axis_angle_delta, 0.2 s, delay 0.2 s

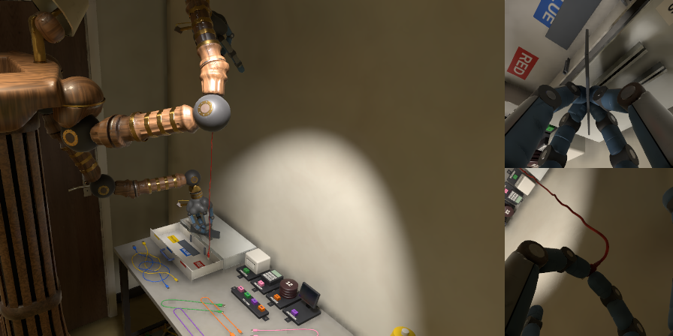R 596 -261 1040, 58 25 -78, 81 -7 58, 4, tips 0 -11 163, 116 0 177, 0 12 163, -116 0 177. L 715 13 131, 15 -20 -97, 11 98 -18, 3, tips 0 10 178, 11 -2 179, 0 -12 178, -10 0 178. Base. Camera -294 -1619 1277, 57 72 -38, 80 -60 6

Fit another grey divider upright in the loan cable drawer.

right position: 0.0 0.0 0.0; gripper: 0.0; thumb: 0.0 0.8 -0.6; index: 0.0 0.0 0.0; middle: 0.0 -1.4 -1.1; ring: 0.0 0.0 0.0
left position: -4.7 -1.9 -0.3; rotation: 0.02 -0.06 1.00 23.9; gripper: 0.0; thumb: 0.0 -2.2 -1.6; index: -3.5 0.4 -2.6; middle: -0.1 3.2 -2.4; ring: 3.2 -0.2 -2.4
base: 0.0 0.0 0.0
